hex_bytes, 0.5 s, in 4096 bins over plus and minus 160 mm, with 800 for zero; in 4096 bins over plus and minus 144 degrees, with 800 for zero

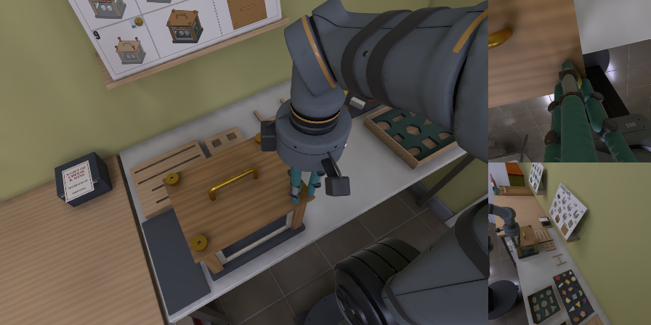R 71 459 242, 0 100 -1, 53 1 85, 25. Base. Camera 670, -7 82 56, 100 9 0

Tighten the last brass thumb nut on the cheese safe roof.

7FA8028038067FFB3EFFF800800800
